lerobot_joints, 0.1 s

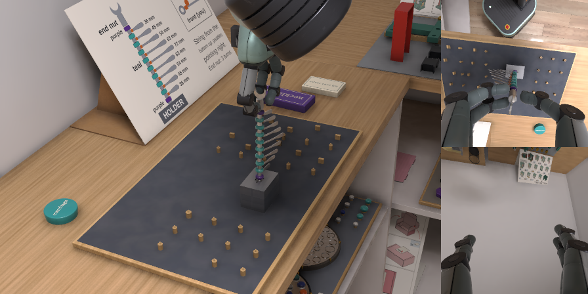R joints 103 138 133 -57 105 129, 102 -430 1647, 79 -46 -39, 52 85 5, 126, tips 0 -75 146, 12 74 147, -12 74 147. L joints -26 54 119 47 -83 -23, 308 393 1011, 0 0 -100, -69 73 0, 14, tips 0 17 130, 12 -15 130, -12 -15 130. Torso joints 938. Base. Camera -568 797 1537, 80 -30 -53, -38 -92 -5
{"right_j1.pos": 102.8, "right_j2.pos": 138.3, "right_j3.pos": 133.2, "right_j4.pos": -56.5, "right_j5.pos": 105.4, "right_j6.pos": 129.1, "right_grip.pos": 100, "right_thumb_x.pos": 0.0, "right_thumb_y.pos": -74.9, "right_thumb_z.pos": 145.6, "right_index_x.pos": 11.5, "right_index_y.pos": 73.6, "right_index_z.pos": 146.7, "right_middle_x.pos": -11.5, "right_middle_y.pos": 73.6, "right_middle_z.pos": 146.7, "left_j1.pos": -25.8, "left_j2.pos": 53.6, "left_j3.pos": 119.4, "left_j4.pos": 46.7, "left_j5.pos": -83.4, "left_j6.pos": -23.1, "left_grip.pos": 11, "left_thumb_x.pos": 0.0, "left_thumb_y.pos": 16.6, "left_thumb_z.pos": 129.7, "left_index_x.pos": 11.5, "left_index_y.pos": -15.2, "left_index_z.pos": 130.4, "left_middle_x.pos": -11.5, "left_middle_y.pos": -14.7, "left_middle_z.pos": 130.1, "t1.pos": 937.5, "forward.pos": 0.0, "left.pos": 0.0, "turn_left.pos": 0.0}

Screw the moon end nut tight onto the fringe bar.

{"right_j1.pos": 102.7, "right_j2.pos": 138.3, "right_j3.pos": 133.2, "right_j4.pos": -56.5, "right_j5.pos": 105.4, "right_j6.pos": 129.1, "right_grip.pos": 100, "right_thumb_x.pos": 0.0, "right_thumb_y.pos": -74.9, "right_thumb_z.pos": 145.6, "right_index_x.pos": 11.5, "right_index_y.pos": 73.6, "right_index_z.pos": 146.7, "right_middle_x.pos": -11.5, "right_middle_y.pos": 73.6, "right_middle_z.pos": 146.7, "left_j1.pos": -25.7, "left_j2.pos": 53.2, "left_j3.pos": 119.4, "left_j4.pos": 46.4, "left_j5.pos": -83.7, "left_j6.pos": 4.3, "left_grip.pos": 11, "left_thumb_x.pos": 0.0, "left_thumb_y.pos": 16.2, "left_thumb_z.pos": 129.7, "left_index_x.pos": 11.5, "left_index_y.pos": -15.0, "left_index_z.pos": 130.4, "left_middle_x.pos": -11.5, "left_middle_y.pos": -15.1, "left_middle_z.pos": 130.2, "t1.pos": 937.5, "forward.pos": 0.0, "left.pos": 0.0, "turn_left.pos": 0.0}
